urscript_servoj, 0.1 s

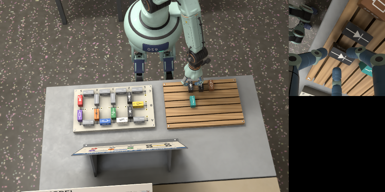R joints -26 23 130 -10 21 35, 309 162 855, -1 0 -100, 100 0 -1, 39, tips 0 -27 146, 24 14 147, -24 14 147. Torso joints 270. Base. Camera 1230 -128 2478, -46 2 -89, 7 100 -1
servoj([-0.4513, 0.4025, 2.2640, -0.1713, 0.3607, 0.6034])
rq_move(185)
set_thumb([0.000, -0.027, 0.146])
set_index([0.024, 0.014, 0.147])
set_middle([-0.024, 0.014, 0.147])
set_torso([0.270])
set_base([0.000, 0.000, 0.0000])

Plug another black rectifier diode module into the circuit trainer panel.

servoj([-0.4496, 0.4268, 2.2630, -0.1813, 0.3374, 0.6122])
rq_move(186)
set_index([0.023, 0.013, 0.146])
set_middle([-0.023, 0.013, 0.146])
set_base([0.000, 0.000, -0.0001])
